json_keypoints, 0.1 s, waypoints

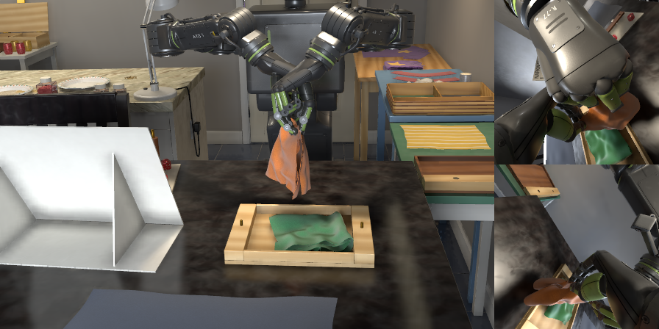R 586 26 1116, 36 6 -93, -14 99 1, 0, tips 13 39 124, 21 51 125, 7 51 127, -10 43 56, -22 42 51. L 672 37 1117, 26 5 -96, -15 99 1, 0, tips 17 -32 124, 22 -47 125, 6 -45 124, -10 -43 56, -22 -42 51. Base. Camera 1834 127 1482, -92 -15 -35, -14 99 -4
{"right": {"points": [543.2, 19.5, 1228.1, 587.6, 16.6, 1116.2, 584.7, 36.4, 1116.3], "thumb": [13.4, 39.4, 124.2], "index": [21.2, 51.0, 124.9], "middle": [6.7, 50.8, 126.8], "ring": [-9.6, 42.5, 56.1], "little": [-21.8, 41.7, 51.0]}, "left": {"points": [640.2, 30.3, 1232.4, 670.5, 46.4, 1116.9, 673.5, 26.6, 1116.7], "thumb": [17.2, -31.9, 124.0], "index": [21.8, -47.2, 124.6], "middle": [6.0, -44.5, 124.0], "ring": [-9.9, -43.1, 55.8], "little": [-21.8, -41.7, 50.8]}, "base": [0.0, 0.0, 0.000]}

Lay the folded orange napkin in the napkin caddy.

{"right": {"points": [545.1, 20.0, 1227.1, 589.1, 16.9, 1115.1, 586.3, 36.7, 1115.3], "thumb": [19.6, 73.4, 106.8], "index": [20.0, 36.7, 118.6], "middle": [3.9, 32.0, 115.0], "ring": [-9.7, 42.7, 55.9], "little": [-21.4, 41.7, 51.0]}, "left": {"points": [641.4, 31.3, 1230.9, 671.7, 47.5, 1115.5, 674.6, 26.8, 1115.2], "thumb": [19.3, -65.9, 108.8], "index": [18.5, -31.4, 116.5], "middle": [3.9, -31.1, 115.2], "ring": [-10.0, -43.3, 55.7], "little": [-21.4, -41.7, 50.8]}, "base": [58.6, 7.0, -0.068]}
